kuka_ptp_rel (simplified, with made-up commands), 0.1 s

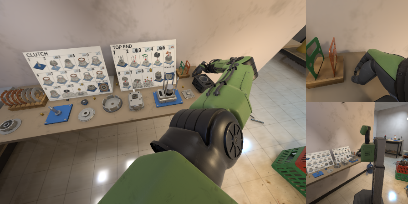R joints -48 84 42 24 150, 294 -790 15, 42 18 -89, 40 -91 1, 9, tips 16 29 125, 16 62 126, 7 43 74, -10 40 66. Torso joints 604. Base. Head -49 54. Camera 97 -53 569, 38 -44 -81, -75 -66 0

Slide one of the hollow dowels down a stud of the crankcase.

PTP_REL {A1 -0.08, A2 0.05, A3 -0.03, A4 0.11, A5 0.09}
GRIP(1.3)
SET_index({index_x -0.1, index_y -0.9, index_z 0.2})
